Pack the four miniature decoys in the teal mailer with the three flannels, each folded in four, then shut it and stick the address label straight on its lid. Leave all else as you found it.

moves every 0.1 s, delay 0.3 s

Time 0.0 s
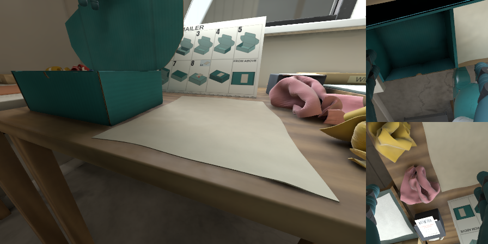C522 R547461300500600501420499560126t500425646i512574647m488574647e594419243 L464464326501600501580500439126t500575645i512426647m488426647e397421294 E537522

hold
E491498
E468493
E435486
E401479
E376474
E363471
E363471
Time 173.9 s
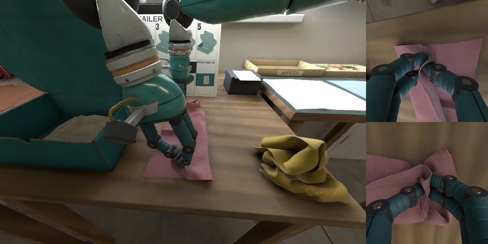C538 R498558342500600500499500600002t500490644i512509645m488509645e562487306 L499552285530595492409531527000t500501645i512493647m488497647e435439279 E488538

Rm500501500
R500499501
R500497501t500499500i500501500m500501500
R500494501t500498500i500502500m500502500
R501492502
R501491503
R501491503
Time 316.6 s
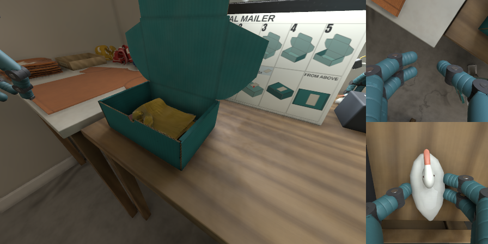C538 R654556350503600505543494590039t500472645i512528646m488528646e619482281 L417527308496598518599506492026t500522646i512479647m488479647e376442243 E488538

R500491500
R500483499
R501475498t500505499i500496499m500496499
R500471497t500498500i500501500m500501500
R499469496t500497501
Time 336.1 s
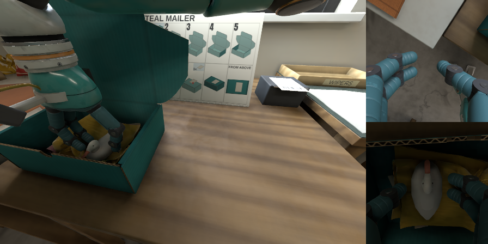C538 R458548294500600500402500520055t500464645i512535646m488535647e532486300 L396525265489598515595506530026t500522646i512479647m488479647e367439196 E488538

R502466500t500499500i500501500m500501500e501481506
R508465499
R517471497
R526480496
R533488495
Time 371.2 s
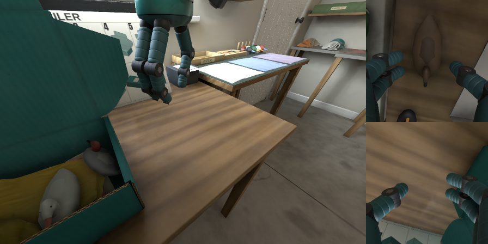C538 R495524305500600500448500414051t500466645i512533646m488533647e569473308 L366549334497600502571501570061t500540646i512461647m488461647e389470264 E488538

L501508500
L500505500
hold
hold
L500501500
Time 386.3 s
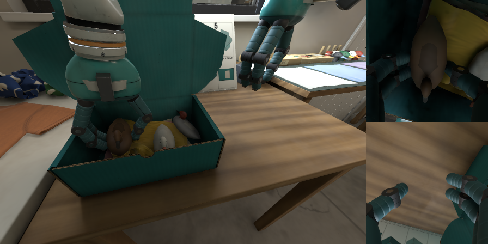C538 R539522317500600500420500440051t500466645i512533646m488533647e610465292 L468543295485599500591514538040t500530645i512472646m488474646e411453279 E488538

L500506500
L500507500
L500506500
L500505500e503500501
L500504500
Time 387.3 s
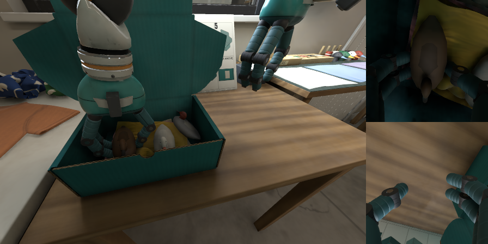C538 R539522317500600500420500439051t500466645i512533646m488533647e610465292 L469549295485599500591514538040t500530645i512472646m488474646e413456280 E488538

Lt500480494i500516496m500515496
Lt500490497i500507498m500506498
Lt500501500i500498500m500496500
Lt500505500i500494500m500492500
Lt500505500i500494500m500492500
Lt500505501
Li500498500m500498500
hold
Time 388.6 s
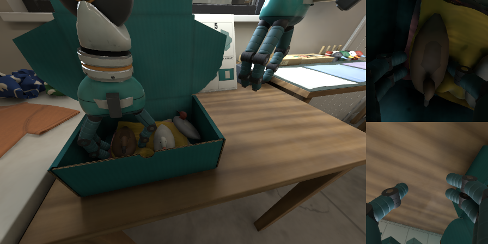C538 R539522317500600500420500439051t500466645i512533646m488533647e610465292 L469549295485599500591514538053t500536646i512466646m488465646e413456280 E488538

L500489500
L500485500t500499500
L500480500
L500472500
L498466499t500501500i500498500m500498500
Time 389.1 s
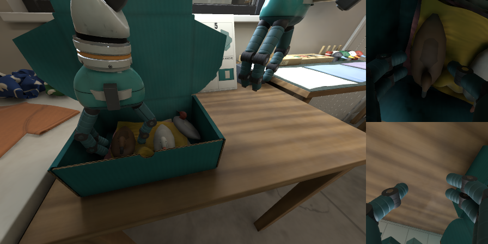C538 R539522317500600500420500440051t500466645i512533646m488533647e610465292 L469545294486599500591514538054t500536646i512466646m488466646e412454280 E488538

L488469496500501499500
L477476493501501498500
L468486490501501498500
L464492489501502498500e466491475
L462496489501502498500e464492471
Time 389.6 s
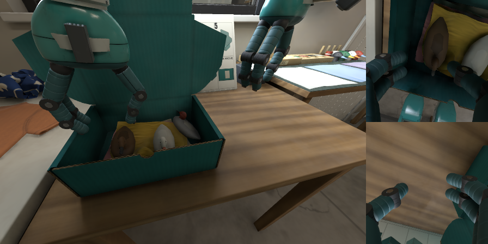C538 R539522317500600500420500439051t500466645i512533646m488533647e609465292 L466530293487599500592512537055t500537646i512464646m488464646e408445276 E488538

L463497490502503498500t500502500i500498500m500498500e464493468
L463499491501503498500
L462500492500503498500t500502500
L461500494500504498500
L461500494501504498500
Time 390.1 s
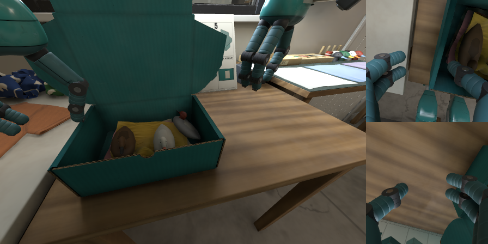C538 R539522317500600500420500439051t500466645i512533646m488533647e610465292 L446526288491599504594507534057t500537646i512463646m488463646e389440262 E488538

L462501495501504498500
L462501496500504498500
L462501501500504498500
L464502507500504499500e491499478
L469502517500504499500e498498492
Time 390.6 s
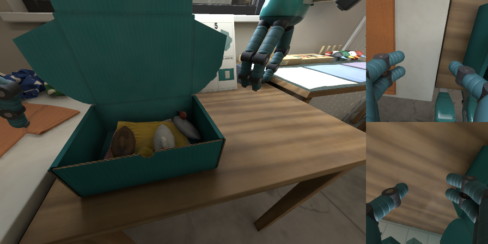C538 R539522317500600500420500439051t500466645i512533646m488533647e610465292 L426526285495600506596503527059t500539646i512462646m488462646e374441242 E488538

L475502526
L482502533501501500500
L487504536
L491502538
L492502538
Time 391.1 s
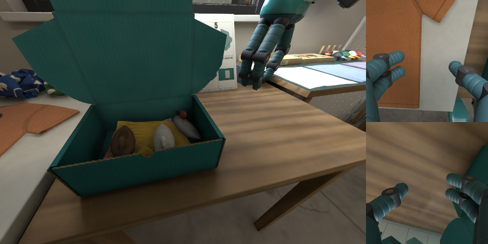C538 R539521317500600500420500440051t500466645i512533646m488533647e610465292 L409527294498600506598501522059t500539646i512462646m488462646e370440233 E488538

L493503537
L493503538
L496503538e516506526
L499503538
L506504537
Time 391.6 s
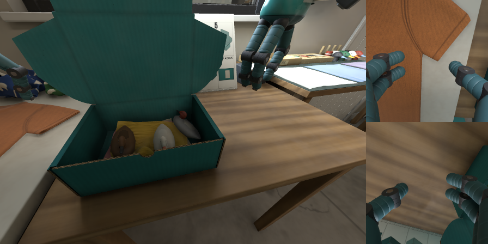C538 R539521317500600500420500440051t500466645i512533646m488533647e610465292 L405529314498600506598501521059t500539646i512462646m488462646e374444245 E488538

L513506534
L521505530
L528505524
L532506519
L534506517
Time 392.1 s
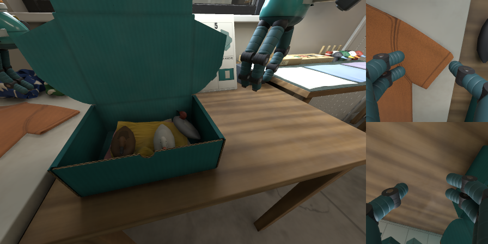C538 R539522317500600500420500439051t500466645i512533646m488533647e610465292 L408531333498600506598501521059t500539646i512462646m488462646e385450260 E488538

L534506516
L534506516
L532508514
L527509512
L519510507
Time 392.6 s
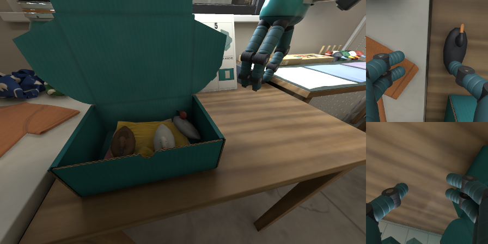C538 R539522317500600500420500439051t500466645i512533646m488533647e610465292 L425534343498600506598501521059t500539646i512462646m488462646e398454272 E488538

L512510504
hold
L501502500
L500500500
hold
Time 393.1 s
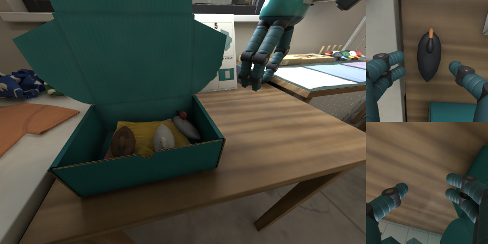C538 R539522317500600500420500439051t500466645i512533646m488533647e610465292 L436539347498600506598501521059t500539646i512462646m488462646e408459278 E488538

hold
L500503500
L501507499501501500500
L502511499e501501501
L502513498501500501500e502502501
L501514499
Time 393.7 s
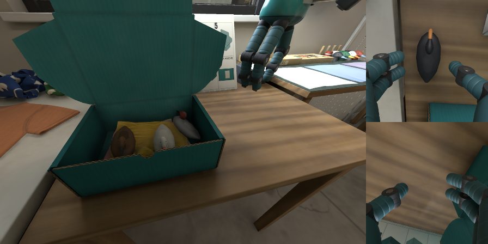C538 R539522317500600500420500440051t500466645i512533646m488533647e610465292 L436540347498600507598501521059t500539646i512462646m488462646e408459278 E488538

L501514500
L500516499
L500515500
L500513500
L501512500
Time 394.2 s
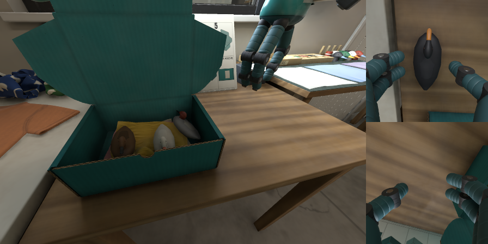C538 R539522317500600500420500440051t500466645i512533646m488533647e610465292 L437546347497600508598501521059t500539646i512462646m488462646e409462279 E488538

L500509500
L500506500
hold
hold
hold
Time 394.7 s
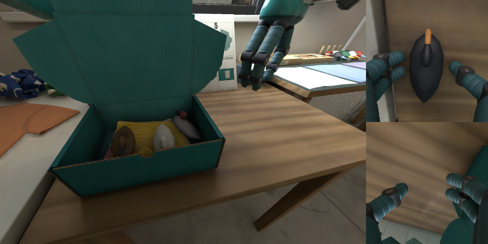C538 R539522317500600500420500440051t500466645i512533646m488533647e610465292 L437553347497600508598501521059t500539646i512462646m488462646e411466279 E488538

Lt500495500i500505500m500505500
hold
Lt500495500
Lt500495500i500505500m500505500
Lt500495500i500505500m500505500
Lt500495500i500505500
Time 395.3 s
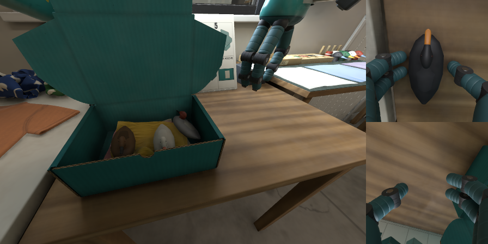C538 R539522317500600500420500440051t500466645i512533646m488533647e610465292 L437554347498600508598501521053t500536646i512466646m488466646e411466279 E488538

Lt500494500i500505500m500505500
L499502500t500494500i500505500m500505500
Lt500498499i500501500m500501500
Lt500491498i500506499m500506499
Lt500482495i500512497m500512497
Lt500476492i500516495m500516495
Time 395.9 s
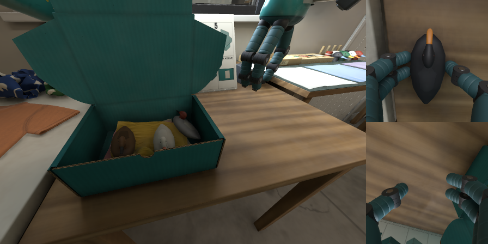C538 R539522317500600500420500439051t500466645i512533646m488533647e610465292 L437554347498600508598501521043t500532646i512472647m488471647e411466279 E488538

Li500516495
Li500517495m500517495
L500501500t500478493
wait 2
L500500500
L500499500
L500498500
L500496500
L500495500
L500495500
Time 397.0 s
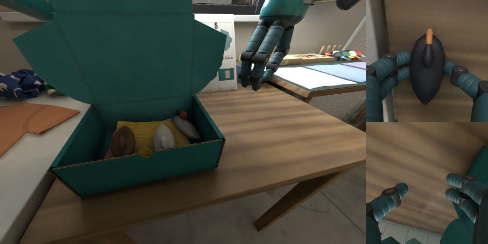C538 R539522317500600500420500439051t500466645i512533646m488533647e610465292 L437554347497600508598501521040t500529645i512473646m488472646e411466279 E488538

L500494500
L501493501
L501492501
L500492500
L500492499
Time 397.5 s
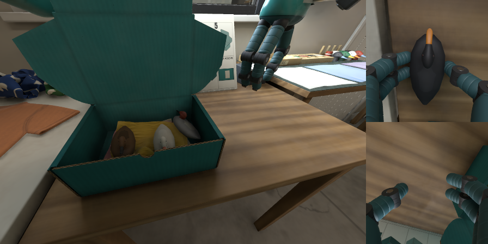C538 R539522317500600500420500439051t500466645i512533646m488533647e610465292 L437551347497600508598501521040t500529645i512473646m488472646e410465279 E488538

L500492499
L500495500
hold
L500500500
hold
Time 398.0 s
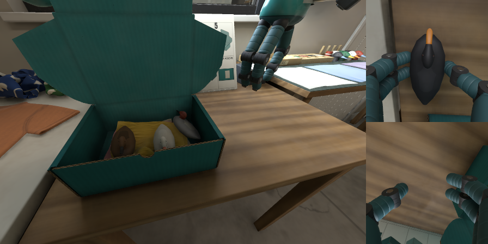C538 R539522317500600500420500440051t500466645i512533646m488533647e610465292 L437547347497600508598501521040t500529645i512473646m488472646e409462279 E488538

L500498500
L499491500
L496483499
L491477496
L484475493
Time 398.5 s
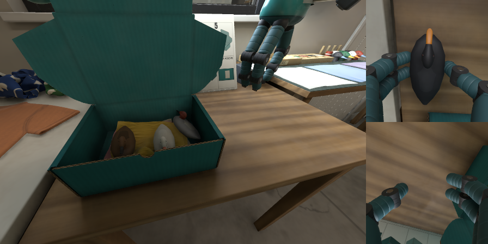C538 R539522317500600500420500439051t500466645i512533646m488533647e610465292 L437546347497600508598501521040t500529645i512473646m488472646e409462278 E488538

L477479489
L470487486
L467493485
L467494485
L468494484
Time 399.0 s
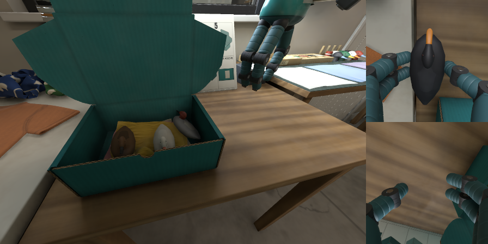C538 R539522317500600500420500439051t500466645i512533646m488533647e610465292 L429535343497600508598501521040t500529645i512473646m488472646e402454274 E488538

L467495483e478491480
L469495480e478490477
L474495476500500500500e478490475
L481495471501500500500
L488497466502500501500
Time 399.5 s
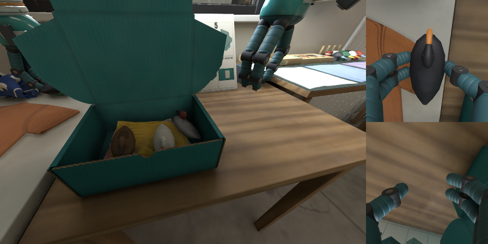C538 R539522317500600500420500440051t500466645i512533646m488533647e610465292 L411532335497600508598501521040t500529645i512473646m488472646e389450264 E488538

L495497464502500501500
L501497463502500501500
L505498463502500501500
L506498464502500501500
L507499464502499501500
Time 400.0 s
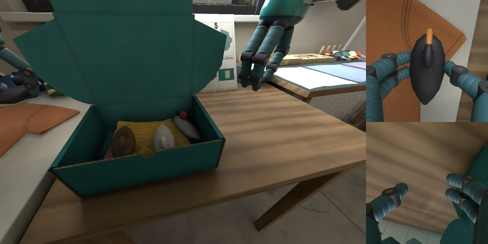C538 R539522317500600500420500439051t500466645i512533646m488533647e610465292 L404529318496599512598502521040t500529645i512473646m488472646e377445249 E488538

L508499463502499501500
L511498464502500501500e492493477
L514498467503500501500e495494482
L522498472503500502500
L528499479503500502500
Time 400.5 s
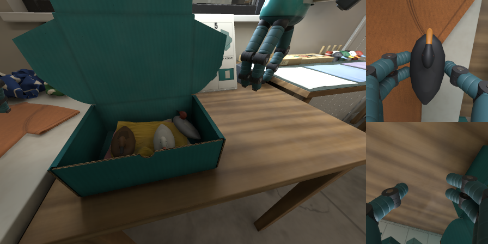C538 R539522317500600500420500439051t500466645i512533646m488533647e610465292 L407529298494598516598503522040t500529645i512473646m488472646e370442235 E488538

L533498491503500502500
L536498499503499502500
L537498504502499502500
L537499506502500502500e522499540
L537499507503500502500e525500540
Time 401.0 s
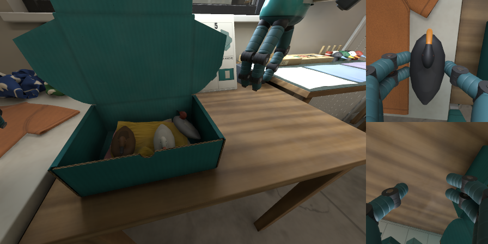C538 R539522317500600500420500440051t500466645i512533646m488533647e610465292 L421528287490597522597505522040t500529645i512473646m488472646e370441234 E488538

L536499508503500502500
L536500509502500502500
L535500510502500502500
L535500512502500501500
L534500514e531502527
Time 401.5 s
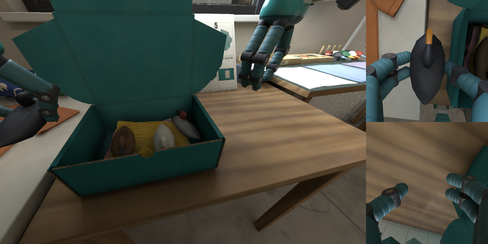C538 R539522317500600500420500439051t500466645i512533646m488533647e609465292 L441527291486595527597508523040t500529645i512473646m488472646e381442254 E488538

L534501515502500500500e532501525
L533501516502500501500
L533502516
L533503516501500501500
L531507516
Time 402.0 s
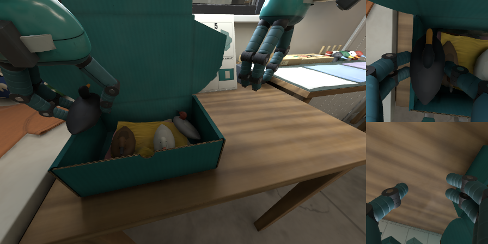C538 R539522317500600500420500439051t500466645i512533646m488533647e610465292 L459527297484594530597509523040t500529645i512473646m488472646e398444270 E488538

L528512515501500500500
L518520511501500500500
L506525506
L500522502i500518494m500518495e505512503
L500515501
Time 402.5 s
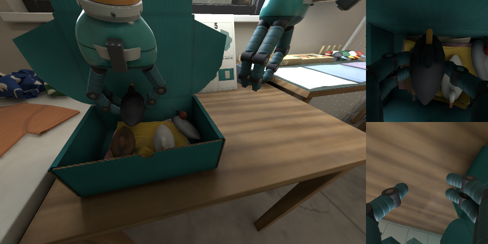C538 R539522317500600500420500440051t500466645i512533646m488533647e610465292 L476531306483594531597510524040t500529645i512473646m488472646e415448280 E488538

L501508501
hold
L499500500
hold
hold
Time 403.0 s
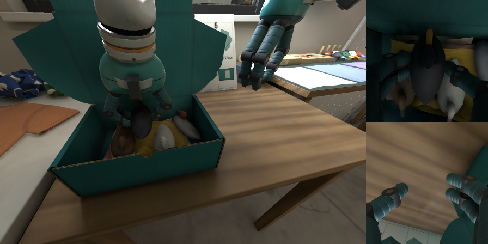C538 R539522317500600500420500440051t500466645i512533646m488533647e610465292 L477540307483593531597510524040t500530645i512473646m488472646e418454282 E488538

hold
L500501500
L500503500
L500505500
L500505500
L500506500
L500506500
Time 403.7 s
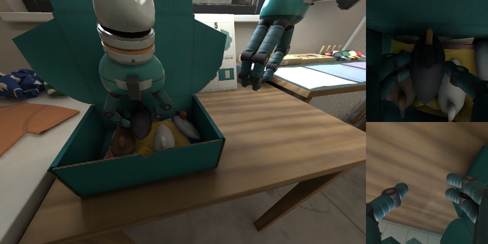C538 R539522317500600500420500440051t500466645i512533646m488533647e610465292 L476540307483593531597510524040t500530645i512473646m488472646e418455282 E488538

L500505500
L501504500
L501504500
hold
L500501500
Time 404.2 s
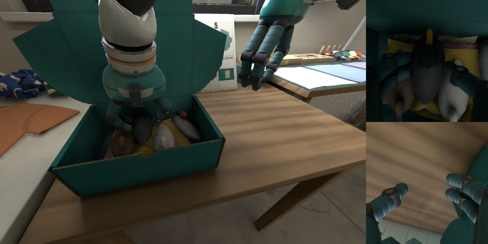C538 R539522317500600500420500440051t500466645i512533646m488533647e610465292 L476543307483593531597510524040t500530645i512473646m488472646e419457282 E488538

hold
hold
L501500498
L501499497
hold
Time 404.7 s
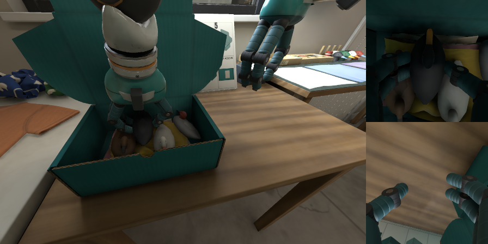C538 R539522317500600500420500439051t500466645i512533646m488533647e610465292 L476545307483593531597510524040t500530645i512473646m488472646e419458282 E488538

hold
hold
L500500500t500489498i500509498m500509498
Lt500499500i500501500m500501500
Lt500501500i500499500m500499500
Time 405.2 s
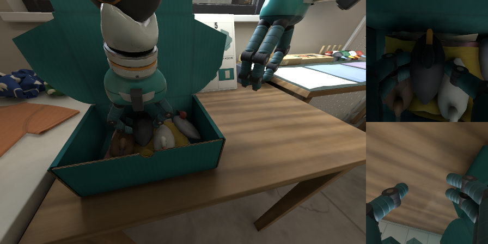C538 R539522317500600500420500439051t500466645i512533646m488533647e610465292 L477544306483593531597510524040t500530645i512473646m488472646e419458282 E488538

Lt500502500i500497500m500497500
Lt500503500i500496500m500496500
hold
Lm500497500
Lm500497500
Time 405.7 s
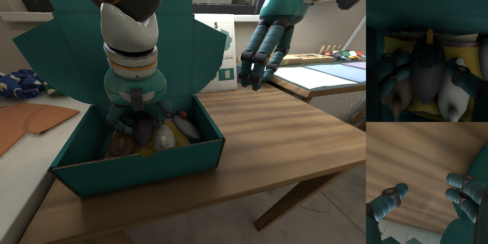C538 R539522317500600500420500440051t500466645i512533646m488533647e610465292 L477544306483593531597510524045t500532646i512471646m488470646e419458282 E488538

hold
hold
hold
hold
hold
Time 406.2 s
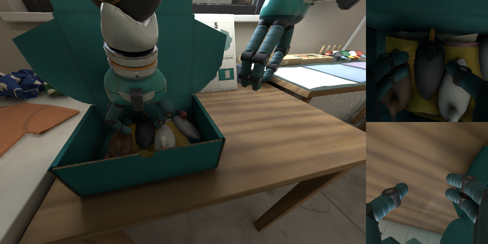C538 R539522317500600500420500440051t500466645i512533646m488533647e610465292 L477544306483593531597510524049t500534646i512468646m488467646e419458282 E488538

hold
L500498500t500500499i500501500m500501500
L500495499
L500492499
L500489499i500499500
L500486498t500500501
L500482496
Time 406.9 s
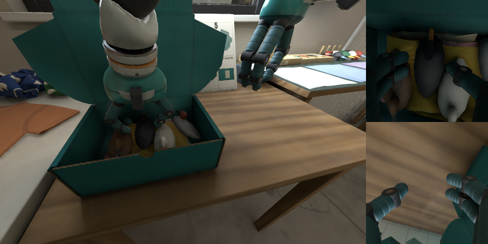C538 R539522317500600500420500439051t500466645i512533646m488533647e610465292 L477543306483594531597510524049t500534645i512469646m488467646e419457282 E488538

L501476495i500499500
L499472494t500497500i500502500m500503500
L491474491500500499500t500495499i500504500
L482478489499500498500t500497500i500502500e477481488
L475484489499500497500t500494499i500504500m500504500
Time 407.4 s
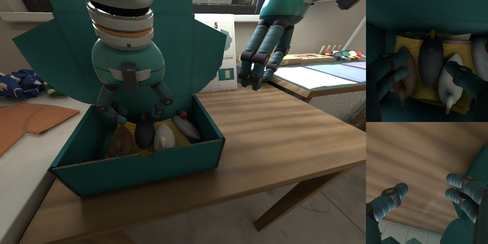C538 R539522317500600500420500439051t500466645i512533646m488533647e610465292 L477535304483593531597509524049t500534646i512468646m488467646e418451281 E488538

L472488488499501497500t500501500i500499500m500501500
L471492488499501497500t500501500
L471492489499501497500i500499500
L471492489499501497500
L470492489499501497500
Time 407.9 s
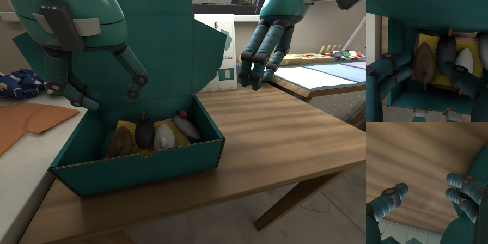C538 R539522317500600500420500440051t500466645i512533646m488533647e610465292 L467524299487594531597506523040t500529645i512471646m488471646e405443274 E488538

L470492489499501496500t500496500i500503500m500502500e468492466
L470492489499501496500t500499500i500502500m500501500e469491463
L470492490499501496500t500495499i500504499m500503499
L471492491498501496500t500501500i500501500m500500501
L473491492498501496500
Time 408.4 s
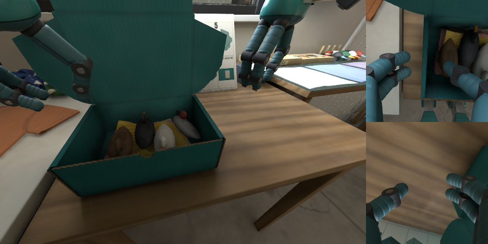C538 R539522317500600500420500440051t500466645i512533646m488533647e610465292 L451519293494595530598500521042t500530645i512470646m488471646e386440259 E488538

L476493492499501496500t500502501i500499501m500499501
L481495494499501497500
L487496497499501498500
L494498499
hold
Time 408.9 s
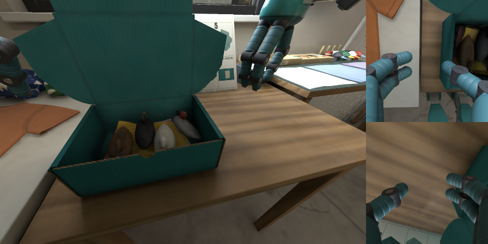C538 R539522317500600500420500439051t500466645i512533646m488533647e610465292 L436515288501596528598493519040t500529645i512472646m488472647e372438238 E488538

hold
R499500498500497500500t500491500i500509500m500509500 L499497500500497498500t500495500i500506500m500506500
R497500495500493499500t500483500i500517500m500517500 L498493500501494495500
R496501492499490499500t500482500i500518500m500519500 L497489501501491493500t500495500
R495501491499488499500t500487500i500513500 L496488501501489491500t500494499i500504499m500504499
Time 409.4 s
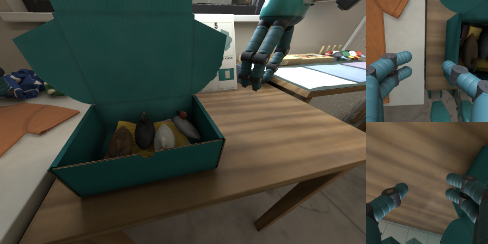C538 R539522317500600500420500440051t500466645i512533646m488533647e610465292 L433514287503596527598491518040t500529646i512472647m488472647e370437233 E488538

R494501491499487499500 L496487501502488490500t500499500i500501500m500501500
R494500491499486499500 L496486500502488490500t500499500
R494501490499487498500 L496486500501488490500t500501500
R494501490500487498500 L496486501501488490500
R494501491500486499500 L496486501502488490500
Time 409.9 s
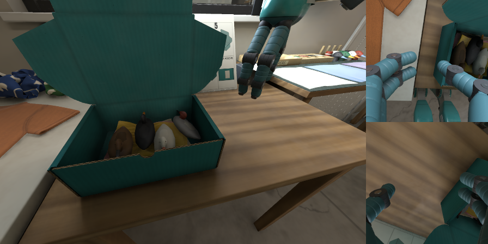C538 R537522313502600499433500426089t500447645i512552647m488552647e608466293 L432509288512595530591478534027t500522645i512478646m488478647e368437224 E488538

R495500491499486499500 L497486501502488490500
R495501490499487499500 L497487500501488490500
R494501490499487499500 L496487501501488490500
R493501491499487499500 L497487502501489489500
R493501491499488498500 L498487503499489489500
